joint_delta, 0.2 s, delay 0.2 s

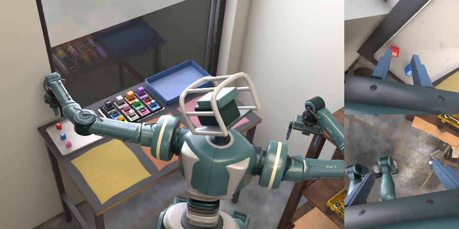R joints 94 79 -73 127 -77 106 -129, 327 -321 153, 0 1 -100, -1 -100 -1, 110. L joints 69 104 -72 54 97 -91 -53, 181 772 90, 1 -1 -100, -6 -100 1, 37. Torso joints 248. Base. Camera -1021 -112 1493, 69 19 -70, 30 -95 3

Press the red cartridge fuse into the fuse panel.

L503497449453529537402500 B500500500
